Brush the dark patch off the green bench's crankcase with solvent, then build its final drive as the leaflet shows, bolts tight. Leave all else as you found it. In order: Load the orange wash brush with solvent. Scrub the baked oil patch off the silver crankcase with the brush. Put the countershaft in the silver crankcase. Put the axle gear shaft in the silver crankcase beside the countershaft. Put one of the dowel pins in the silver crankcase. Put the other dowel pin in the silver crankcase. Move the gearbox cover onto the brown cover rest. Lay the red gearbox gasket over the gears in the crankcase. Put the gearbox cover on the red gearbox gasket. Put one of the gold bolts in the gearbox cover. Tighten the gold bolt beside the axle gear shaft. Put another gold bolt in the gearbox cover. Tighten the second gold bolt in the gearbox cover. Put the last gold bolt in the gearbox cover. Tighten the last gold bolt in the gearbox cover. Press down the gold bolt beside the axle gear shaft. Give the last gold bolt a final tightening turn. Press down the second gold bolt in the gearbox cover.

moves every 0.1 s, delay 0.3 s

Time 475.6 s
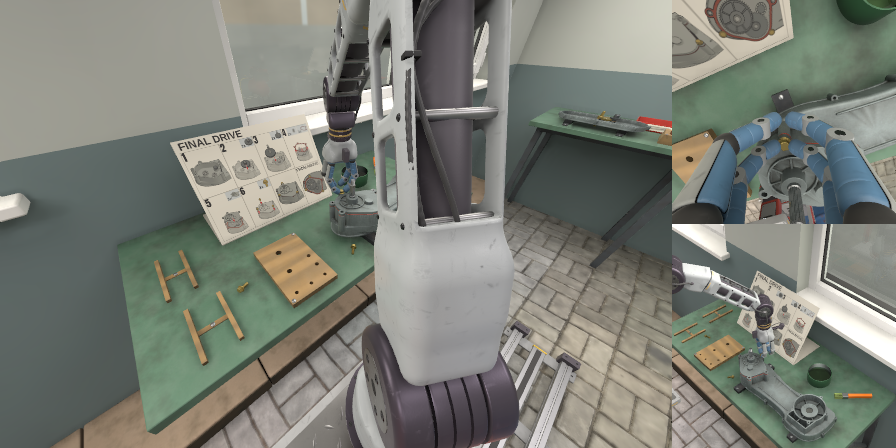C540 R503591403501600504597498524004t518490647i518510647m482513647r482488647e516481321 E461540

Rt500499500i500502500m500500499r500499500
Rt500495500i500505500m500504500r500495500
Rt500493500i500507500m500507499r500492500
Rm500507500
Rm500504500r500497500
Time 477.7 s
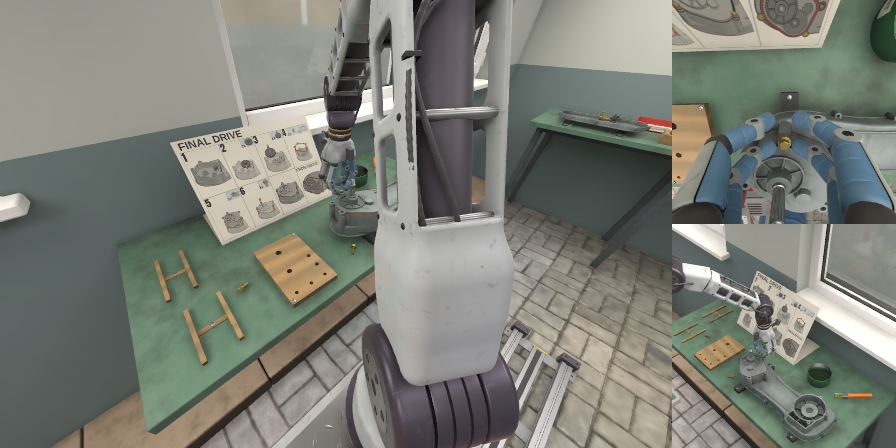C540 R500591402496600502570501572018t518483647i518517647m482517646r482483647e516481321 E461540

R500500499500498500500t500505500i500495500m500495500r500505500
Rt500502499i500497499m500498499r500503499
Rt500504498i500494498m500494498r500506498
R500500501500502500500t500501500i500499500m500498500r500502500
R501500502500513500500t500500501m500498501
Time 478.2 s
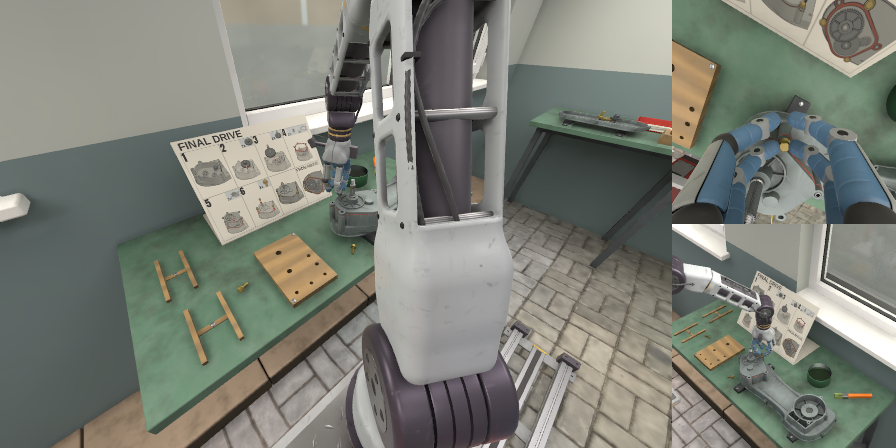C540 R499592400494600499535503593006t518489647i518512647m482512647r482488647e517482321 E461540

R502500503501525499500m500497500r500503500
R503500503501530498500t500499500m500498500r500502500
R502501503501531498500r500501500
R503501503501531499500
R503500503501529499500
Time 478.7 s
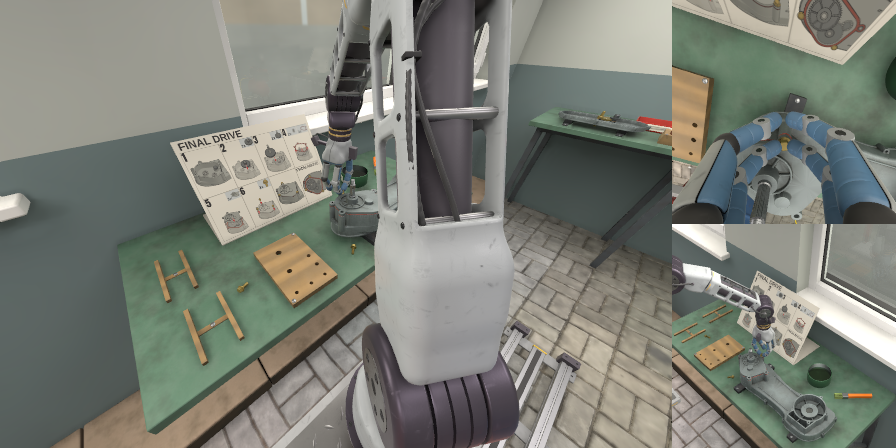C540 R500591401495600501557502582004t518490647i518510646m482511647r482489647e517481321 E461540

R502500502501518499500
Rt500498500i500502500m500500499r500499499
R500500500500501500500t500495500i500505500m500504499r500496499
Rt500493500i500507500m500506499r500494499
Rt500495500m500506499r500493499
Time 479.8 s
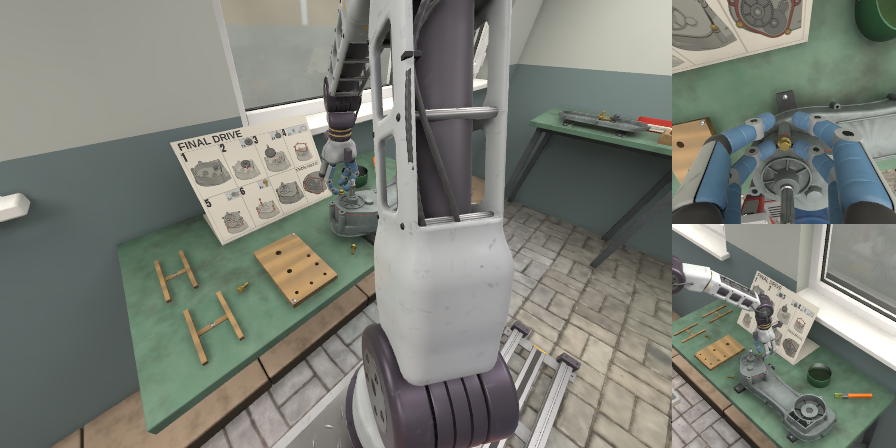C540 R502592403498600503587500549018t518483646i518517647m482518646r482483646e516481321 E461540

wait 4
R499500499500490500500
R497500498499480501500
R497500498499475501500
R498501498499477501500t500501500i500498500m500499500r500501500
R499500498500486501500t500505500i500495500m500496500r500504500
R500500499500495501500
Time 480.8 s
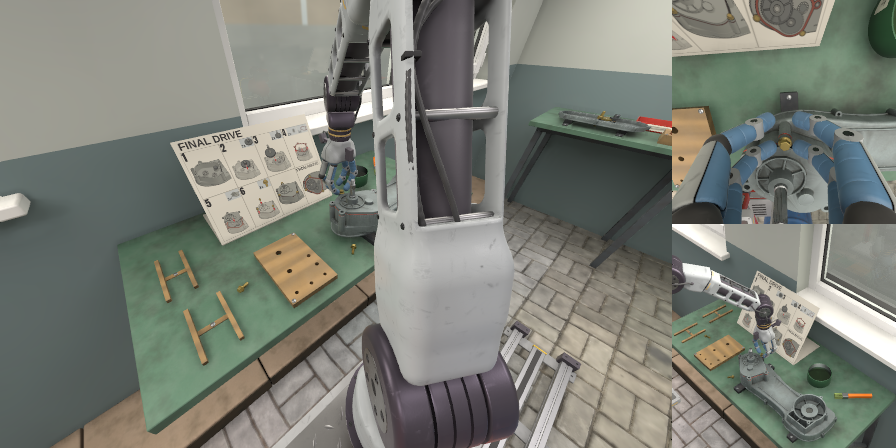C540 R501592402497600502576501565018t518483646i518517647m482518646r482483646e516481321 E461540

R500500500t500505500i500495500m500496500r500504500
Rt500503500i500496500m500496500r500504500
Rt500501500i500498500m500499500r500501500
Rt500504498i500494497m500494498r500506498
Rt500504498i500494497m500494497r500506497
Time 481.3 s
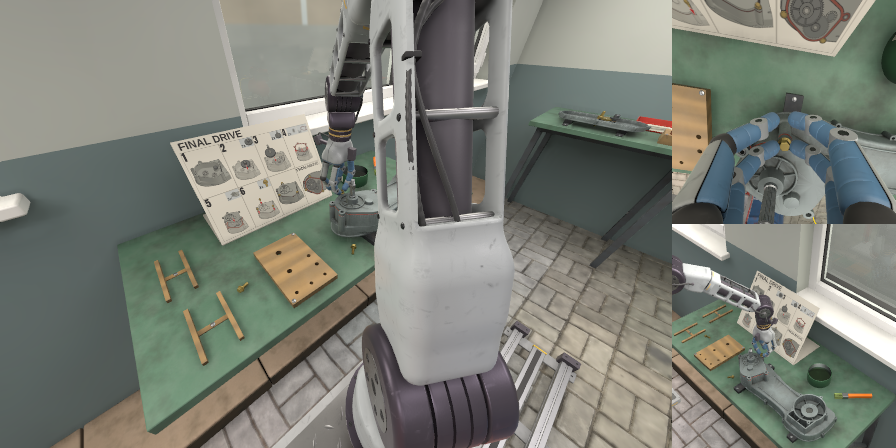C540 R500592402495600501564502577007t518489646i518511647m482513646r482487646e517481321 E461540

R500500500500502500500t500504499i500494498m500493498r500507498
R501500501500511499500r500506498
R502500502501521499500
R503500502501526499500t500501500i500499500m500495499r500504499
R503500502501527499500t500498501i500504501m500497500r500502500
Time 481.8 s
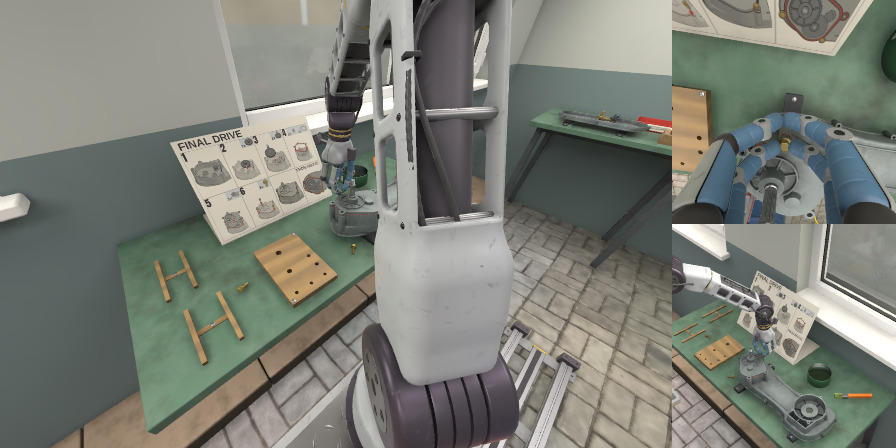C540 R500592402496600502569502572000t518492645i518506645m482513646r482488646e517481321 E461540

R503500502501528498500
R503500501501526498500i500503501m500496499r500503500
R502500501501516499500t500499500m500495499r500504500
R501500500500505500500t500497500i500503501m500496499r500502500
Rt500494500i500506500m500500498r500499499
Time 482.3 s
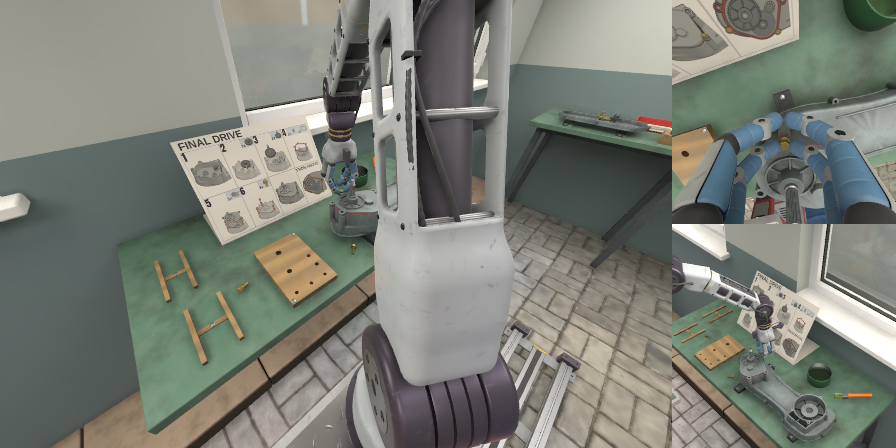C540 R502592403500600504594499535002t518491646i518509646m482513648r482488647e516481321 E461540

Rt500493500i500507500m500502498r500496498
Rm500502498
Rm500502499r500496499
Rm500502500r500498500
hold
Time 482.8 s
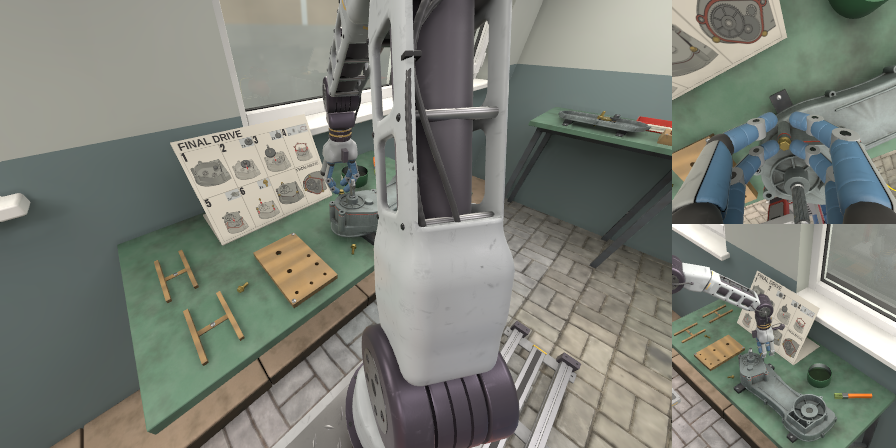C540 R503592403500600504596498527015t518484646i518515646m482515646r482486646e516481321 E461540

Rm500501501r500500501
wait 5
R498487498500499500500
R495476494501495499500t500498500i500502500m500502500r500498500
R486479482503484497500t500496500i500504500m500504500r500496500
R476491470505473494500
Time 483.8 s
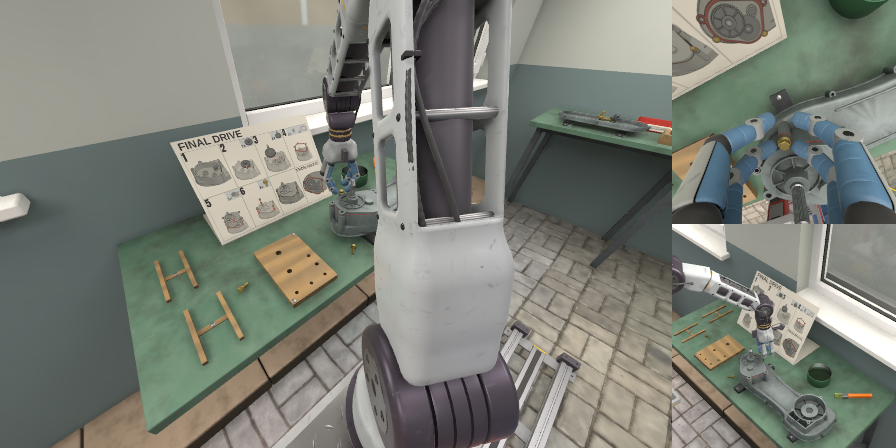C540 R502591403500600504596498527018t518483646i518517646m482517647r482483647e516481321 E461540

R469496462506467493500
R467499459505464492500
R466500458505463491500
R466500458505463490500
R466500458504463489500
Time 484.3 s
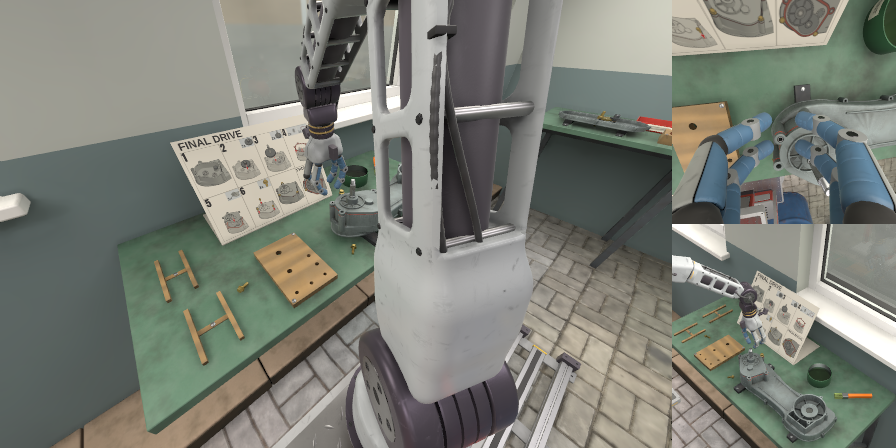C540 R492584390506599514576487563026t518479646i518521646m482521647r482479647e514475306 E461540

R466500458503464488500
R466500457503464487500
R467501458503465486500
R467504459502465485500
R468507459501466484500
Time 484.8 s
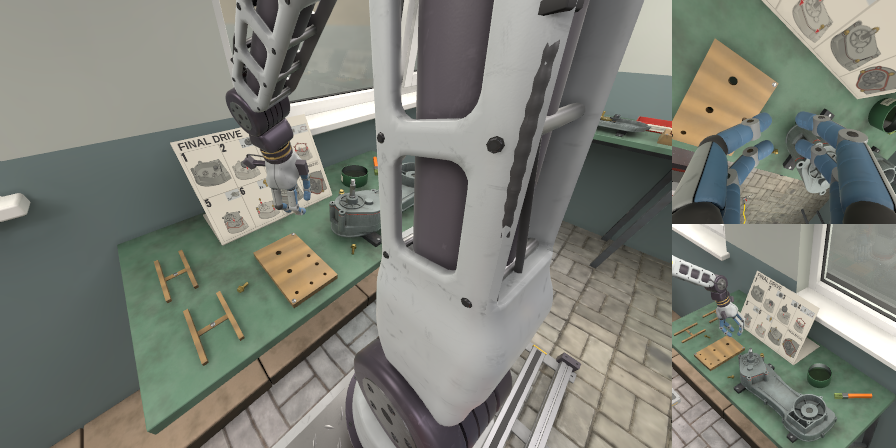C540 R472584365512595530507469595026t518479646i518521646m482521647r482479647e513471287 E461540

R469514461501466482500
R471521463501467481500
R472528466500467481500
R474532467500468480500
R477533471500471482500
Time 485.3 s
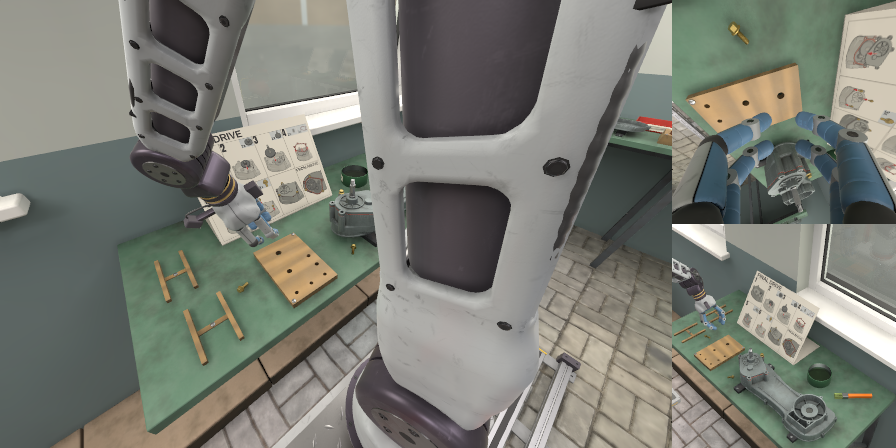C540 R455589344519588543440476576026t518479646i518521646m482521647r482479647e505471283 E461540

R481530475500476485500
R489524485499485491500
R495518493499493496500
R499512498
R499507500
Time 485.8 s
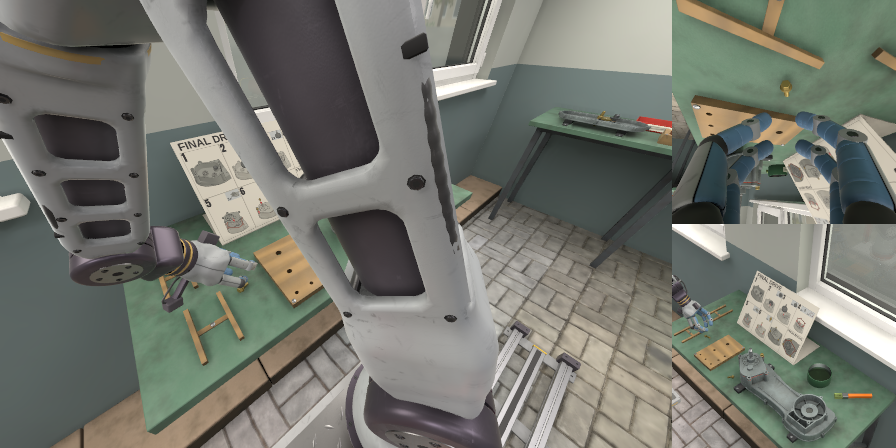C540 R445604331522582553408498540026t518479646i518521646m482521647r482479647e487476283 E461540

R500503500
hold
hold
hold
hold
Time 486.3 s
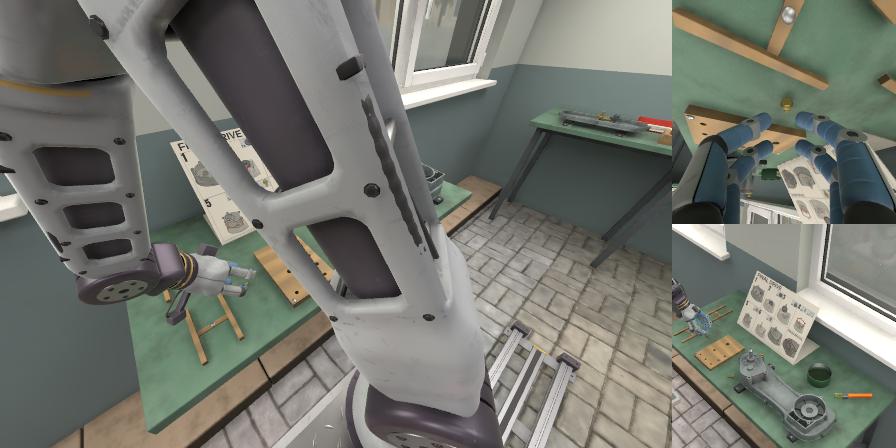C540 R444608330521582553407500537026t518479646i518521646m482521647r482479647e481479283 E461540

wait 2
R500507503t500501500i500499500m500499500r500501500
R499514505
R498516505
R499514504
R500511502
R500508501
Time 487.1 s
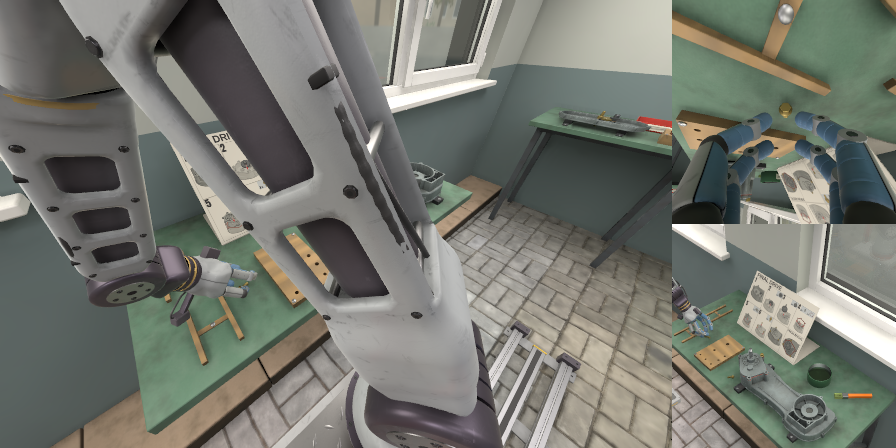C540 R444613332521582553407500537024t518480646i518520646m482520647r482480647e477481285 E461540

hold
hold
Rt500503501i500498501m500496500r500504500
Rt500504500i500496500m500495500r500506500
Rt500505500m500495500
Rt500506500i500495500m500495500r500506500
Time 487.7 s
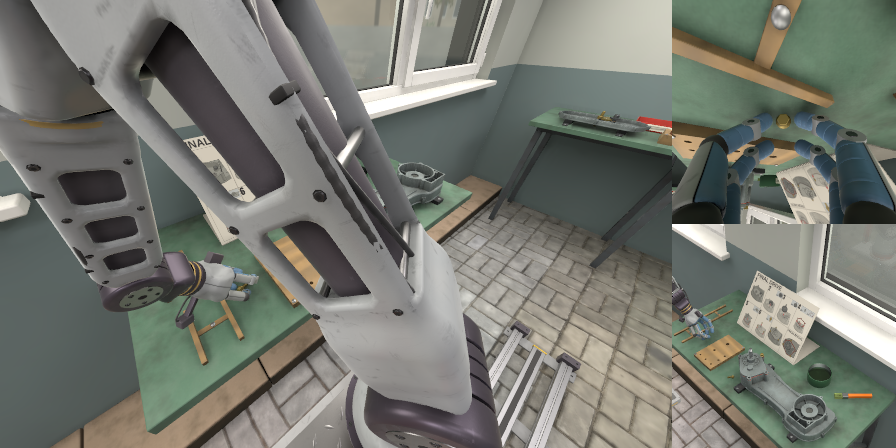C540 R444616332521582553407500537024t518480646i518520646m482520647r482480647e475483286 E461540

Rt500505500i500495500m500495500r500506500
Rt501505500i500495500m500495500r500506500
Rt501506500i500495500m500495500r500506500
Rt500501500i500499500m500495500r500506500
Rm500495500r500505500
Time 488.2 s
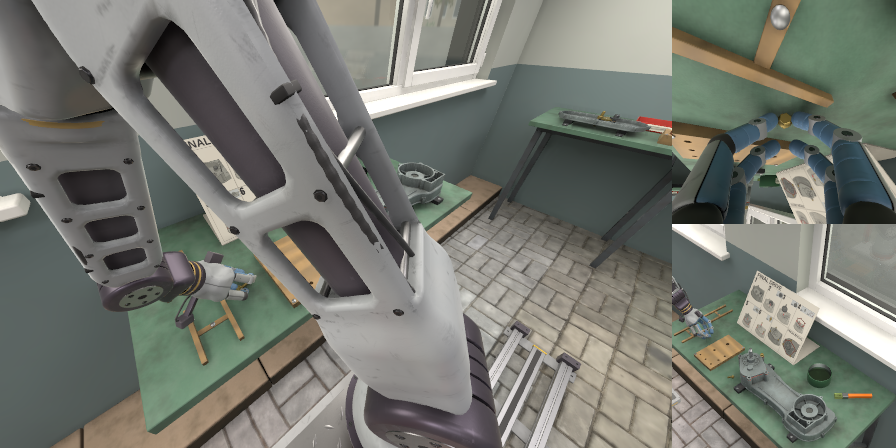C540 R444616332521582553407500537014t518486647i518516647m482513647r482488647e475483286 E461540

Rt500503499i500497499m500499499r500502499
Rt500506498i500493498m500495498r500505497
hold
hold
Rm500496498
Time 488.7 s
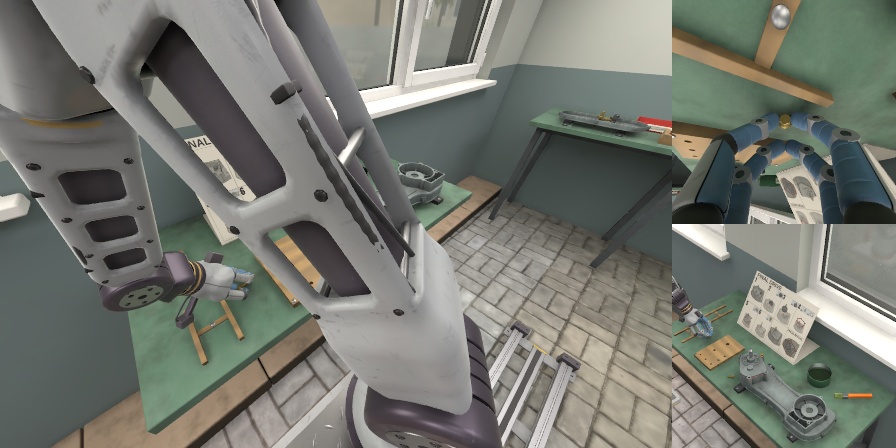C540 R444616332521582553407500537011t518488647i518515647m482508647r482494647e475483286 E461540

R501499500
R501495500
R500489500
R499483500
R500484500
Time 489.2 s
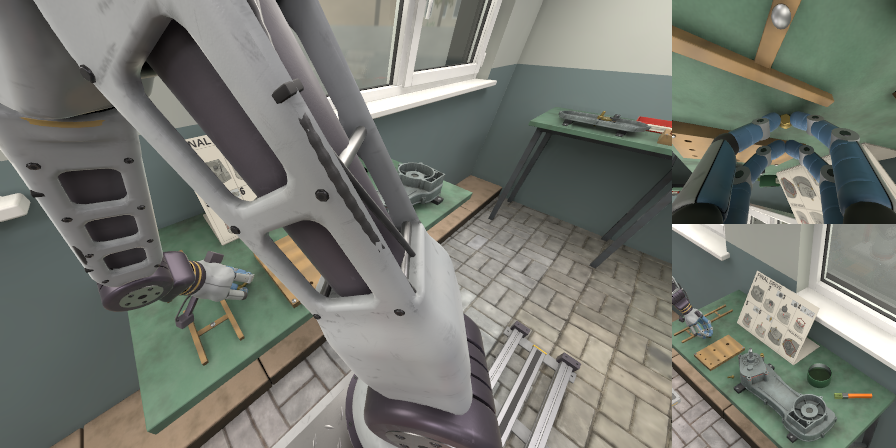C540 R444615332521582553407500537010t518489647i518515647m482507646r482495646e476482286 E461540

R500490500
R500495500
hold
hold
hold
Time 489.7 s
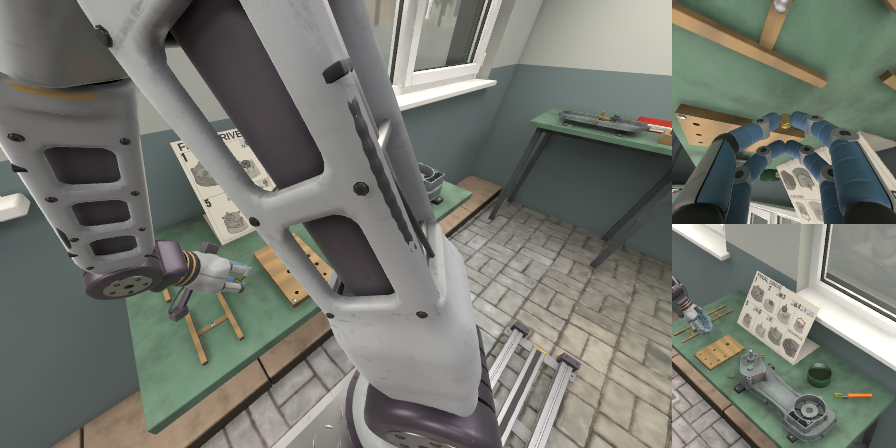C540 R444609332521582553407500537009t518489647i518515647m482507646r482495646e481479284 E461540

R512480508494501502500
R524459516488501505500
R530449519485501507500
R529452519485501507500
R530453519486501507500
R531456520486501506500
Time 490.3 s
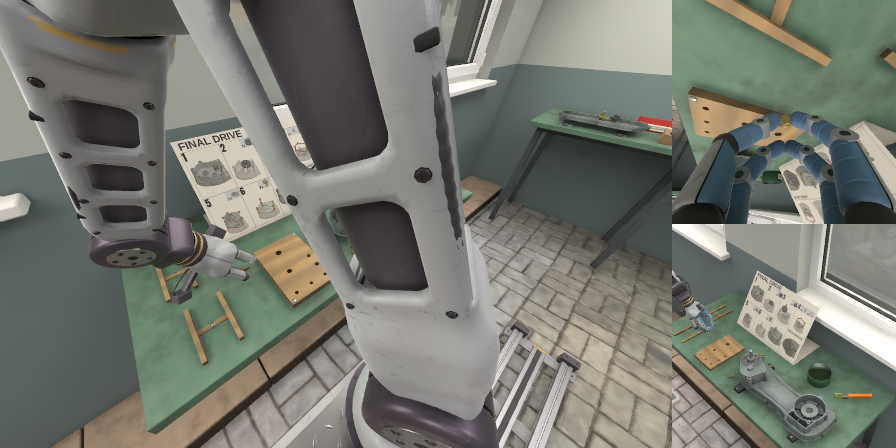C540 R450598336517589543408500538009t518489647i518515647m482507646r482495646e501472283 E461540

R533462521485501506500
R536469523485501506500
R540477525485500506500
R544484527485500506500
R547491529485501505500
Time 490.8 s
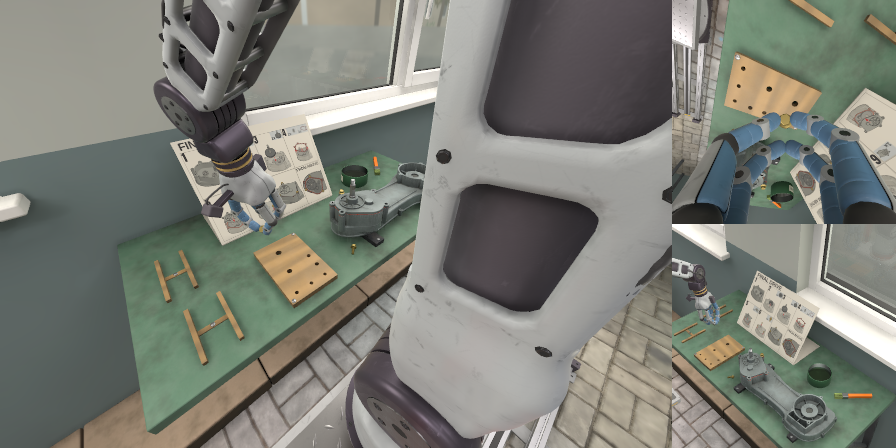C540 R467575346505598517409498541009t518489647i518515647m482507646r482495646e521469276 E461540

R549497530486501505500
R550500531486501505500
R551502531485501505500
R550504531485500505500
R550507530485500506500
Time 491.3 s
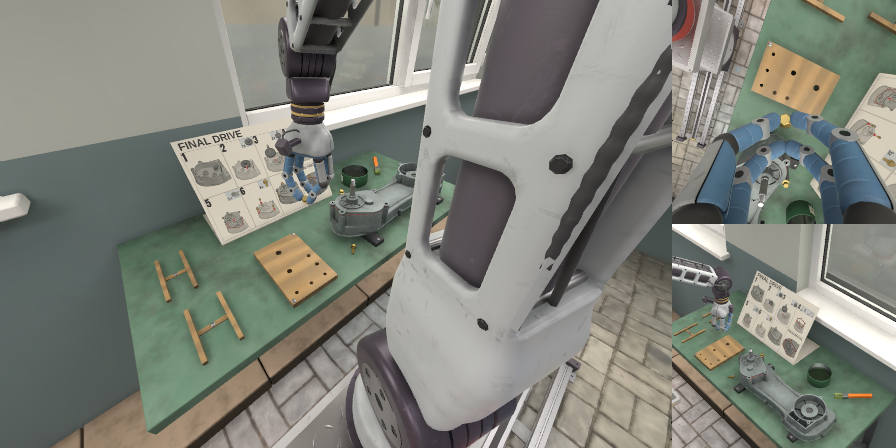C540 R488569358494599492409498542009t518489647i518515647m482507646r482495646e521469283 E461540

R548512529485501506500
R547517529485501505500
R545522528485501505500
R544526526485501505500
R539527523487500504500
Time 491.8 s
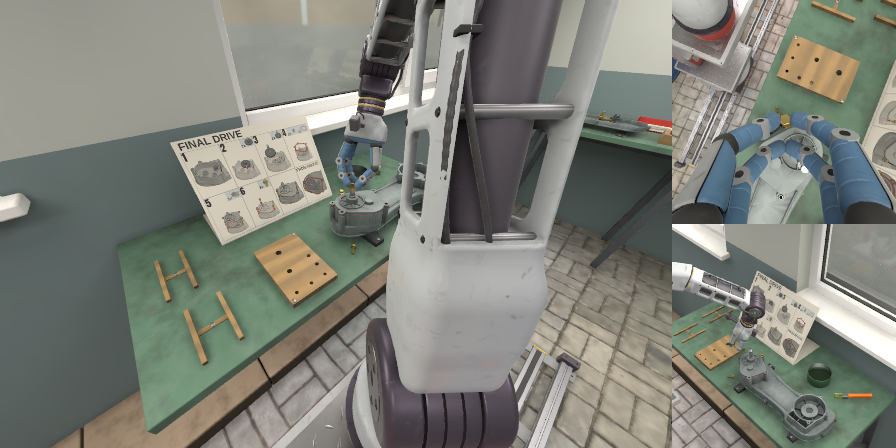C540 R514571374482592465410499544009t518489647i518515647m482507646r482495646e525476310 E461540

R532526519489500504500
R519522511493500502500
R508517505
R501510501500500500500
R500507500
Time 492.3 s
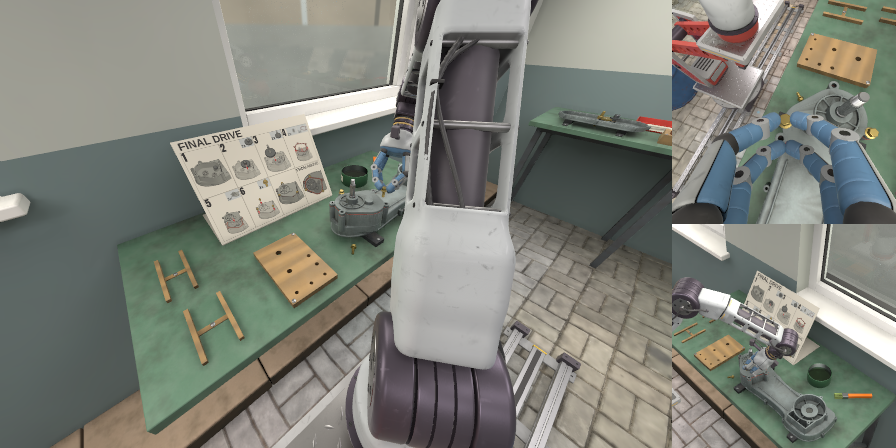C540 R537585387472577442411502545009t518489647i518515647m482507646r482495646e539496342 E461540

R500503500
hold
hold
hold
hold
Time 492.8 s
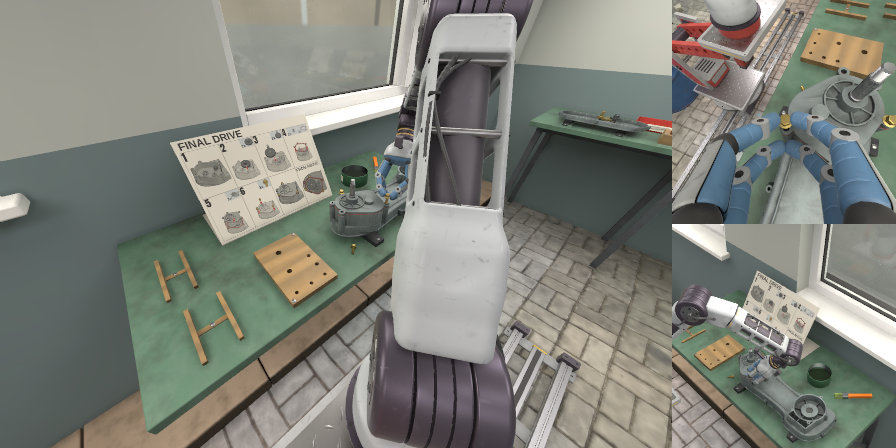C540 R538589388472576441411502545009t518489647i518515647m482507646r482495646e539498343 E461540

hold
hold
R500500501
hold
R500500501
hold
Ri499493497
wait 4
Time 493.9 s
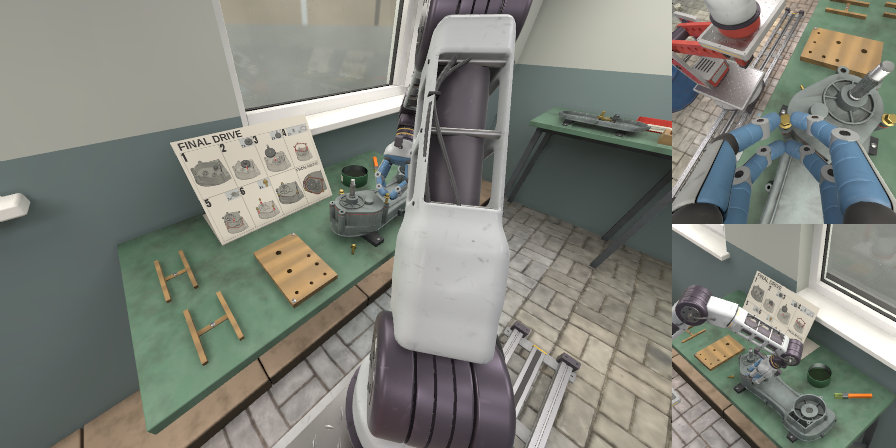C540 R538589388472576441411502545009t518489647i518514647m482507646r482495646e539498343 E461540

hold
R501501500
R501502501i499494498
R500503501
R500503500
hold
R500502500
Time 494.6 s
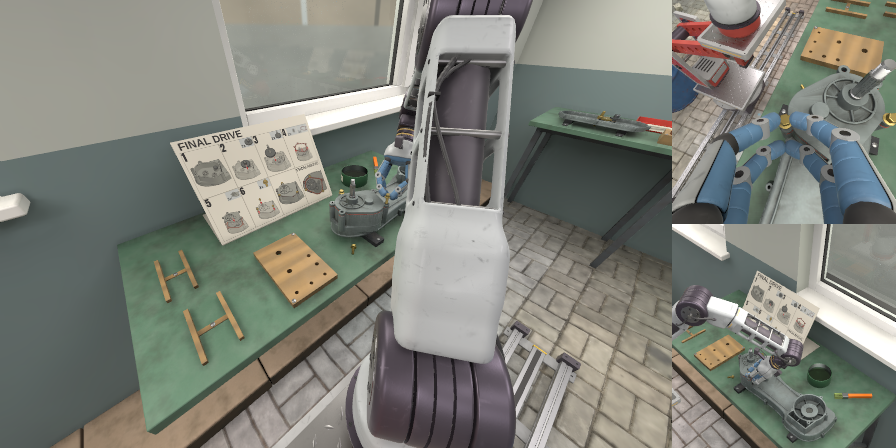C540 R538589389472576441411502545009t518489647i518514646m482507646r482495646e539498344 E461540

hold
hold
hold
hold
hold
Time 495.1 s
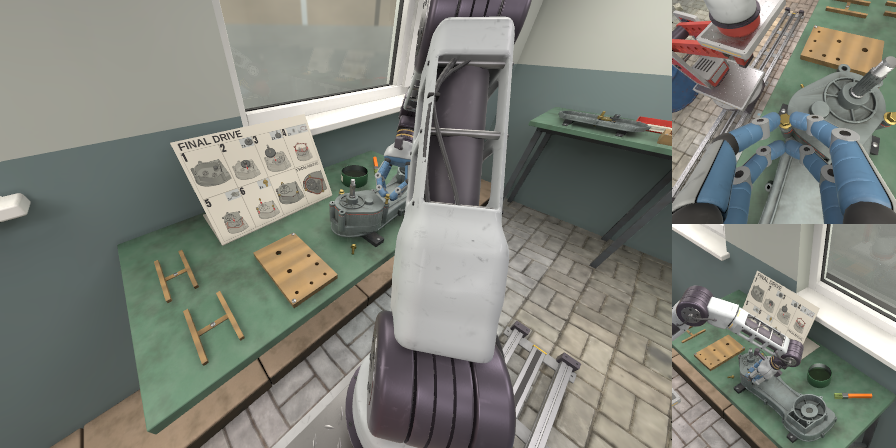C540 R538590389472576441411502545009t518489647i518514646m482507646r482495646e539498344 E461540

R500500500
R500498500
R500497500
R500496500
hold
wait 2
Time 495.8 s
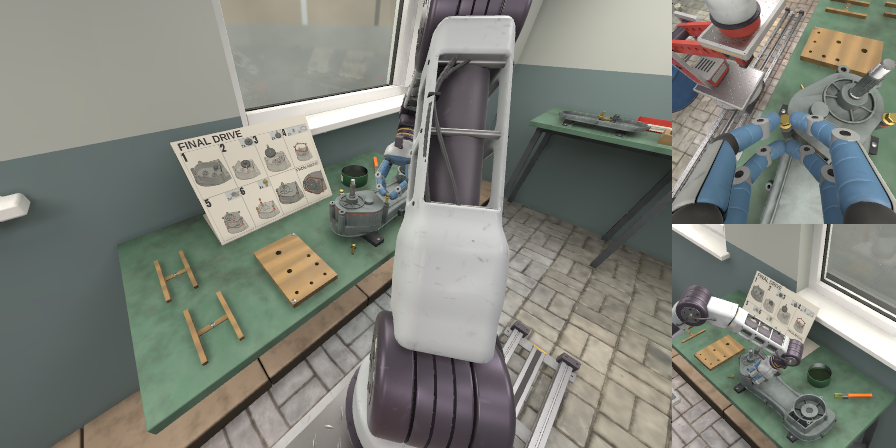C540 R538589389472576441411502545009t518489647i518514646m482507646r482495646e539498344 E461540

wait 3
R500501500500500499500
R500503500
R500504500
R500504500
hold
R500502500
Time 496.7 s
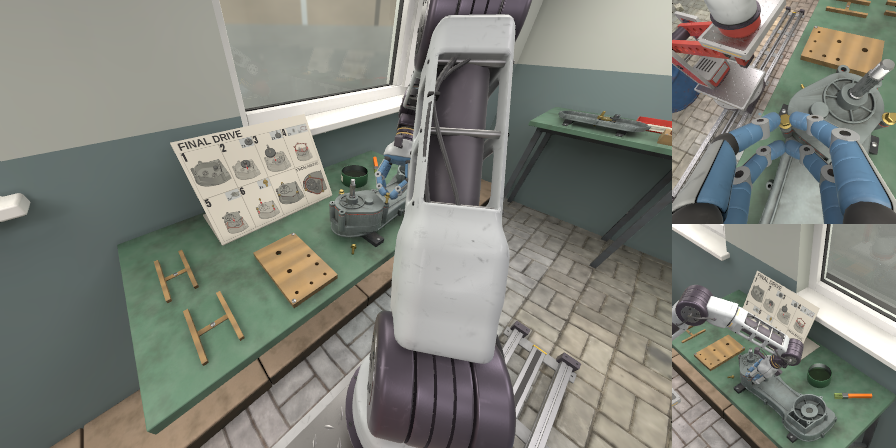C540 R538589389473576441411503545009t518489647i518514646m482507646r482495646e539498344 E461540

hold
hold
hold
hold
hold
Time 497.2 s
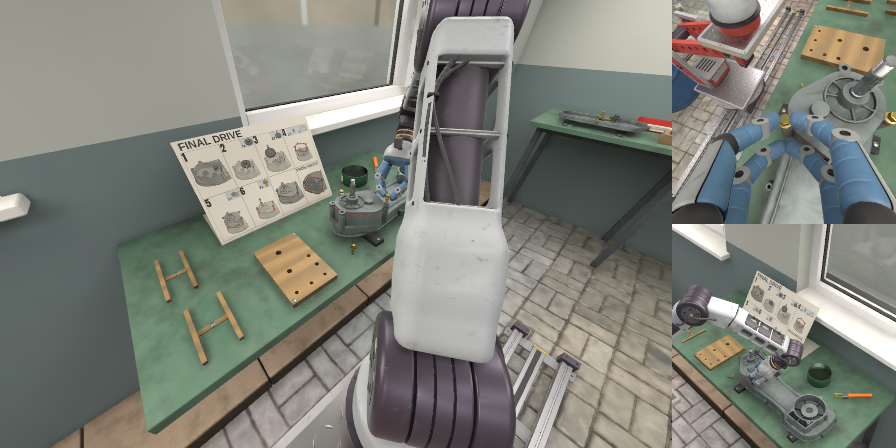C540 R538590389473576441411503545009t518489647i518514646m482507646r482495646e539498344 E461540

R500500500
R500498500
R500497500
R500496500
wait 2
Ri499494498
Ri499494498
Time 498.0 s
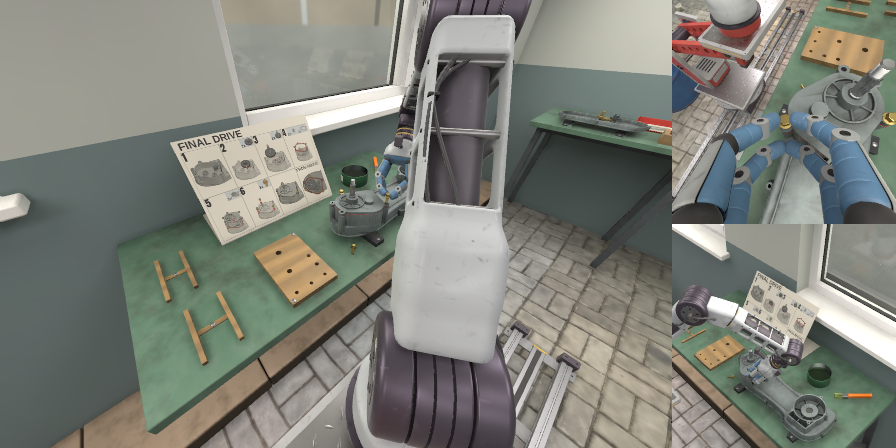C540 R538589389473576441411503545009t518489647i518514646m482507646r482495646e539498343 E461540

Ri499494498
Ri499494498
Rt501505498i499494498
Ri499494498
Ri499494498
Rt500505498i499494498
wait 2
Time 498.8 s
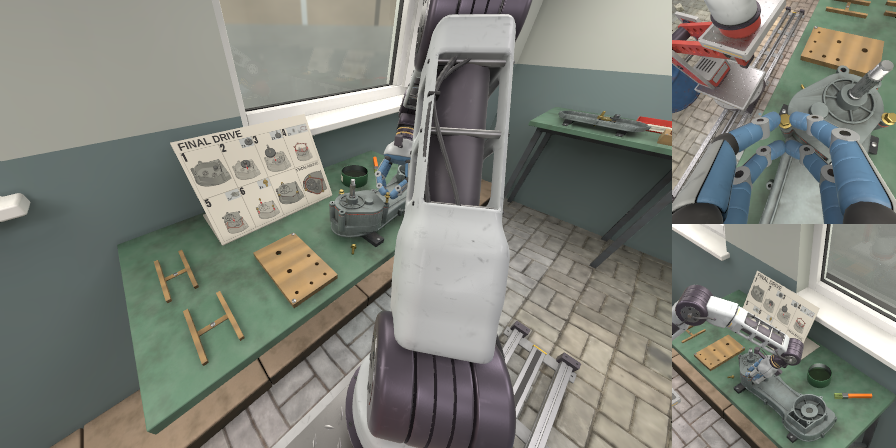C540 R538589389473576441411503545009t519489647i518514646m482507646r482495646e539498343 E461540

R500501500
R500503500
R500504500
R500504500
R500503500500500499500
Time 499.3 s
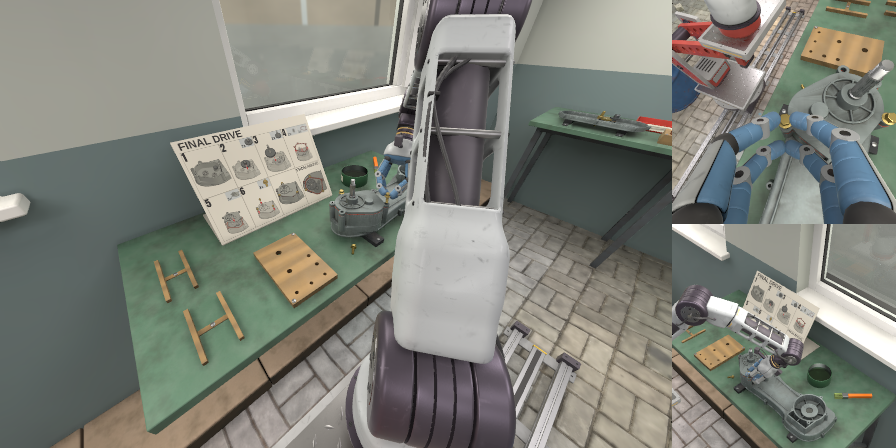C540 R538589389473576441411503545009t519489647i518514646m482507646r482495646e539498343 E461540

hold
hold
hold
hold
hold
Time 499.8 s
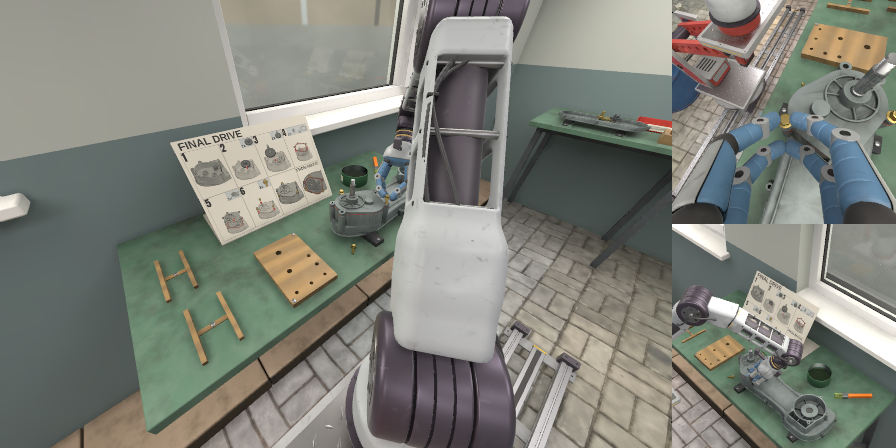C540 R538590389474577441411504545009t519489647i518514646m482507646r482495646e539498344 E461540

hold
R500504500t499509496i500489496m500491496r500509496
R500508500t499514494i500482493m500484492r500516492
R500509500t500517492i500477490m500480489r500521489
R500506500t500512495i500483493m500485493r500515492
R500503500t500503499i500494498m500495498r500505498
R500501500t500499500i500501500m500501500r500499500
Rt500498500m500501500r500498500
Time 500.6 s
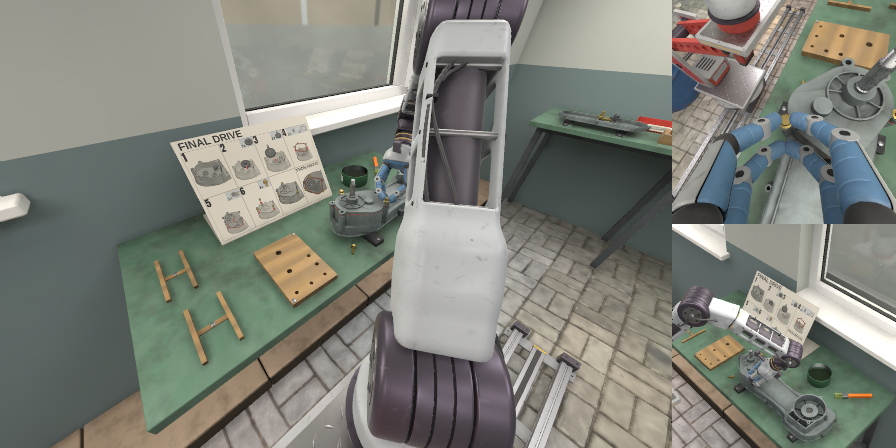C540 R538593389474577441411504545007t518491646i518514646m482506646r482496646e539499345 E461540

Ri500501500m500501500
Rt500499500i500501500m500501500r500499500
Rt500497500i500503500m500503500r500497500
Rt500494500i500507500m500508500r500491500
Rt500493499i500508499m500509500r500489500
Rt500495500i500504500
Rt500498500i500501500r500494501
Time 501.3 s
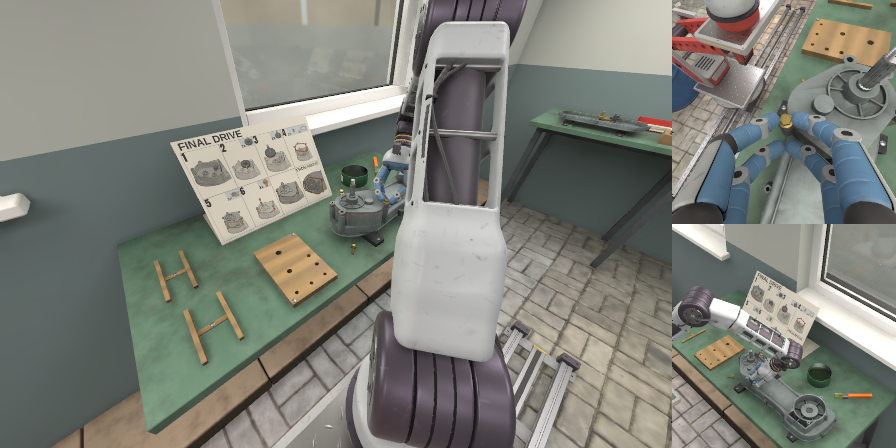C540 R538594389474577441411504545015t518487647i518517647m482510646r482492646e539500345 E461540

Ri500498500m500502500
Ri500497500
Ri500497500
hold
hold
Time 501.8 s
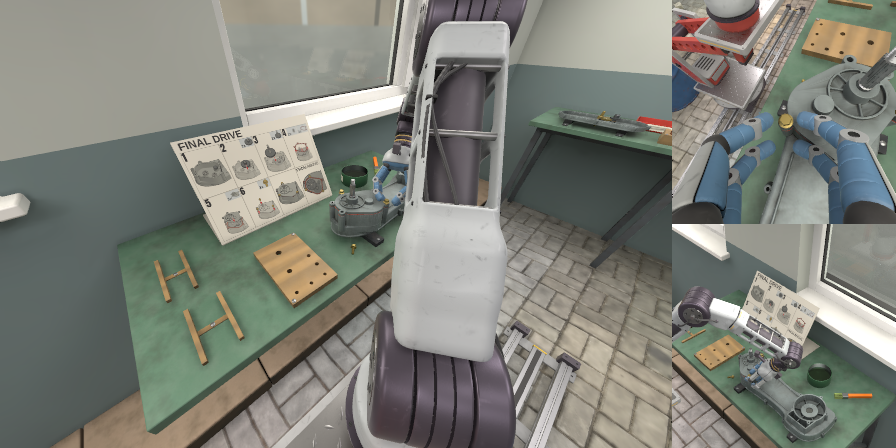C540 R538594389474577441411504545024t518481647i518520647m482518646r482481647e539500345 E461540

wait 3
R499493499505495501500t500501500i500499500r500501500
R499486499512490502500
R498484498521483504500
R497489498528476504500i500499500
R495491498530472503500
R494493498530472501500
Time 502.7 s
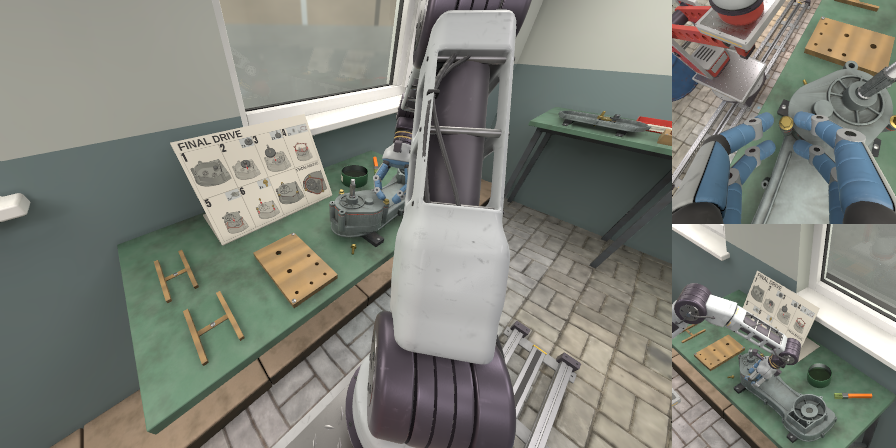C540 R538591388477581446408499539021t518482647i518519647m482519646r482482647e538496341 E461540

R493496497529471499500
R492498496528471497500
R492502498522477495500
R495503498515484495500
R498505500508492497500
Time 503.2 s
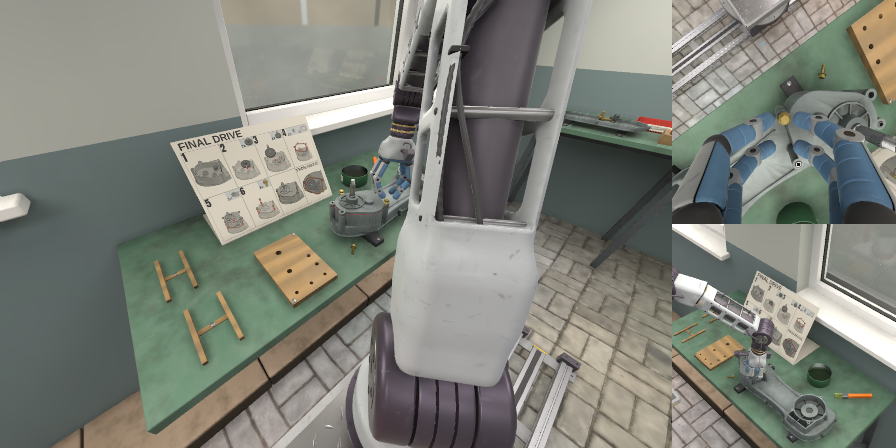C540 R535588388491599491403489479020t518482647i518518646m482519646r482482647e530477311 E461540

R500503500
R500502500500500500500
hold
hold
hold
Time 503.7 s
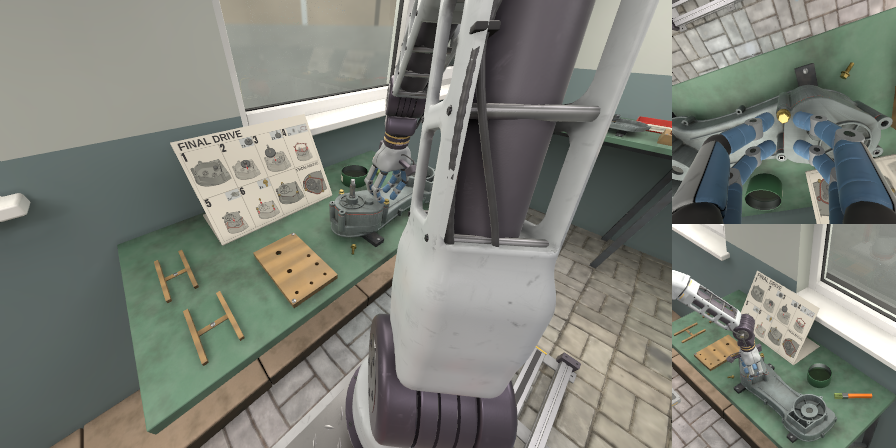C540 R534589388496599510409501459020t518482647i518518646m482519646r482482647e528474305 E461540

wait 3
R500502501t500504500i500497500m500498501r500504500
R500504501t500505500i500495500m500496501r500506500
Rt500505500m500496500
R501501500500504500500t500505500i500495500m500494500r500505500
R503501500500523500500t500501500i500498500m500497500r500501500
R506501501500544501500t500507497i500491496m500491496r500509496
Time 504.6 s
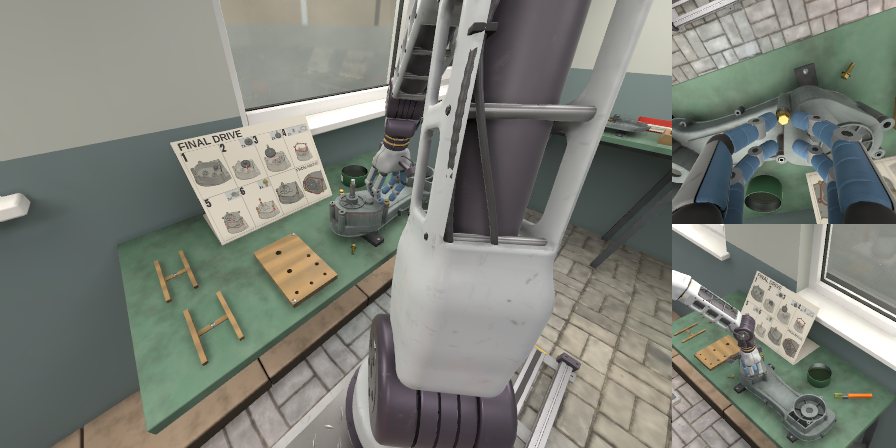C540 R534590388496600509409500459012t518486647i518514647m482516647r482487647e528474306 E461540

R507500500500554501500t500513494i500482492m500483492r500517492
R508500499500556500500t500516492i500479489m500481490r500520489
R507500498500556500500i500478489m500485492r500516491
R506500497501556500500r500515492
R505500495501557500500i500478489m500485492r500515492
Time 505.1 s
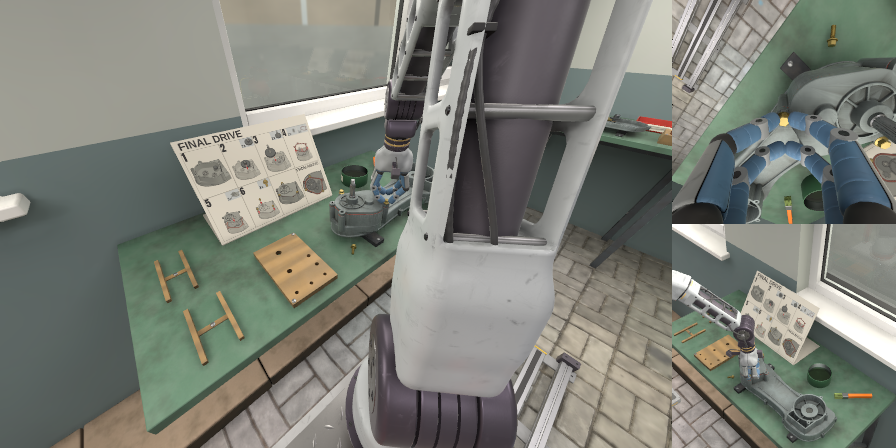C540 R537591388503600509405500532007t518489646i518512646m482506644r482495644e528474306 E461540

R505500494500557500500t500515493r500516491
R503500493500556500500
R501500492500556500500
R500501492500557500500t500515493i500478489m500484492r500517491
R499501493500557501500
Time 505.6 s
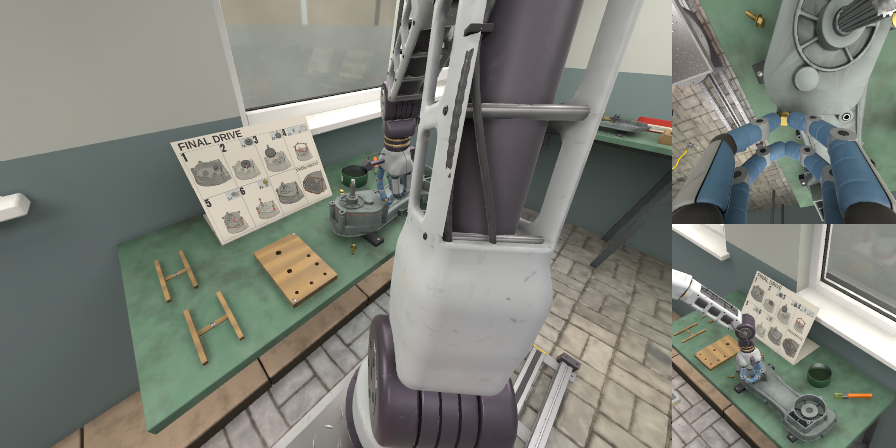C540 R539591386510599503470500595005t518490646i518511645m482506643r482496643e528475307 E461540

R497501493500556501500
R496501494500556500500
R494501495499556500500i500479490r500516492
R494501496500556501500
R493501497500557500500
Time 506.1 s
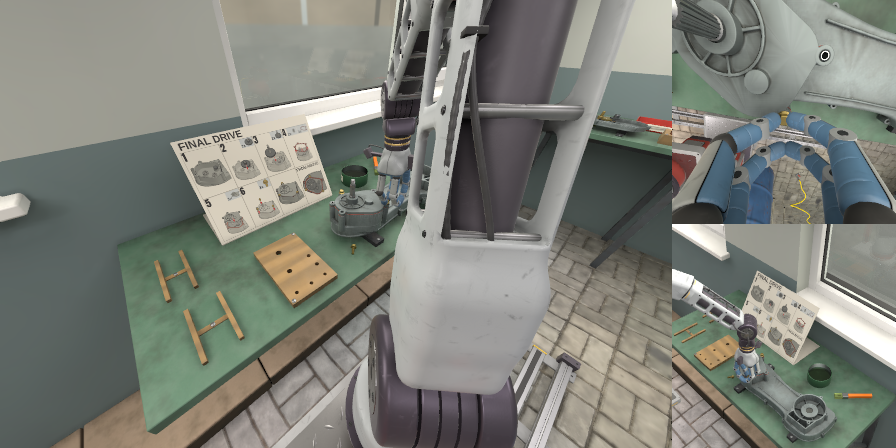C540 R538591381507600493575499566005t518489646i518510645m482506643r482496643e528475308 E461540

R493501499500557500500t500511495i500485493m500489495r500512494
R493501501500556501500t500504498i500495498m500496498r500504498
R494501501500552501500t500499500i500501500m500500499r500499500
R496500501500533501500m500501500
R498500500500513500500i500502500r500499500
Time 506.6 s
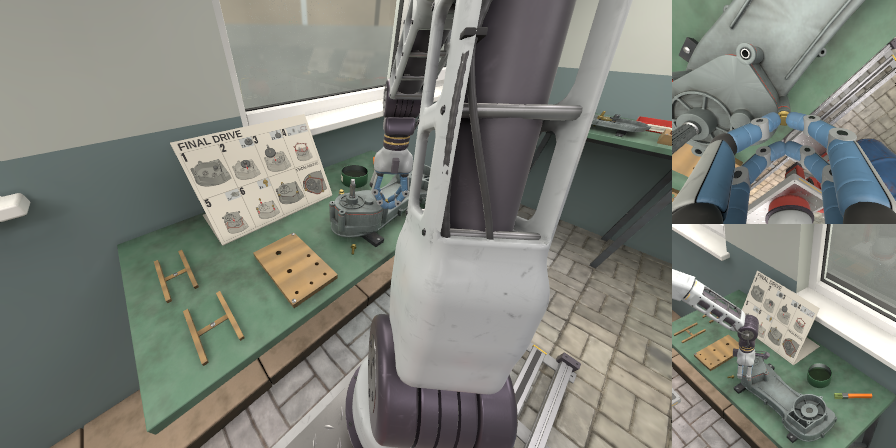C540 R534591380498600491598500478005t518489646i518510645m482507644r482496644e528476309 E461540

R500500500t500500499m500501500
Rt500498500i500502500m500502500r500498500
Rt500497500i500503500r500498500
Rt500498500i500502500r500498500
Rm500501500r500497500
Ri500501500m500504501r500494501
